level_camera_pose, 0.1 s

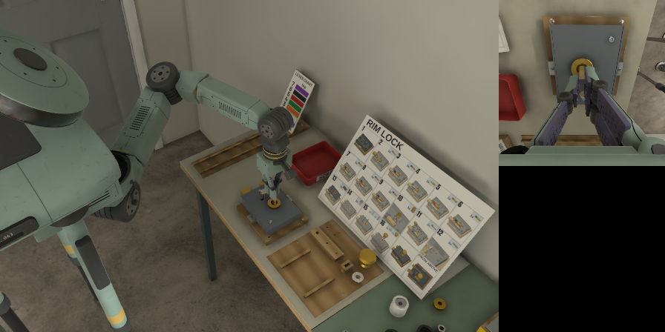R 55 999 876, 0 100 -1, -83 0 -55, 7. Base. Camera 1106, -1 72 70, 100 1 0
R514750469500600499417500445007 B500500500

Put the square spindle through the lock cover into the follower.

R514751469500600499417500445000
